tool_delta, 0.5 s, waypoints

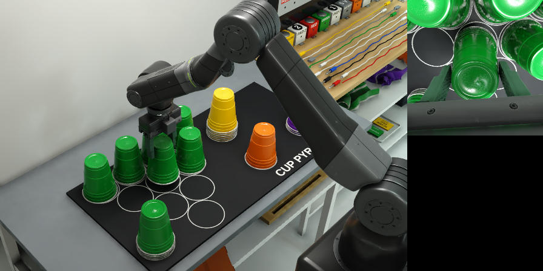R -93 1004 1125, 1 100 -1, 71 0 71, 66. Base. Camera 1143, 1 65 76, 100 -2 0

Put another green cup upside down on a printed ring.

R502502518500501500497
